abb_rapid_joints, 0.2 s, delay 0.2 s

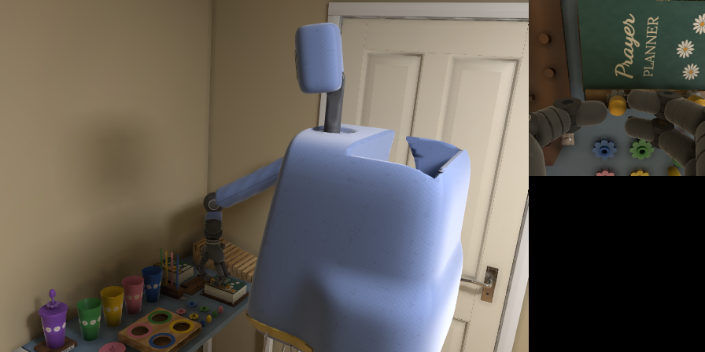R joints 78 54 -109 90 -61 -7 -53, 722 -463 66, -1 0 -100, -100 3 1, 18, tips 0 -21 158, 15 19 160, -15 19 160. Torso joints 922. Base. Camera -346 992 1034, 48 -84 -26, -86 -51 6
MoveAbsJ [77.8,54.3,-109.4,89.8,-60.8,-7.0,-53.1], vmax, fine, tool0;
g_MoveTo 18.0;
Set_thumb [0.0,-21.3,158.5];
Set_index [15.2,19.3,159.9];
Set_middle [-15.2,19.2,160.1];
Set_torso [921.9];
Set_base [0.0,0.0,0.0];

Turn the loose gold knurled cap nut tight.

MoveAbsJ [81.6,54.0,-115.5,90.7,-57.8,-5.0,-96.3], vmax, fine, tool0;
g_MoveTo 18.6;
Set_thumb [0.0,-21.7,158.2];
Set_index [15.2,19.1,159.9];
Set_middle [-15.2,18.8,160.1];
Set_base [0.0,0.1,0.0];
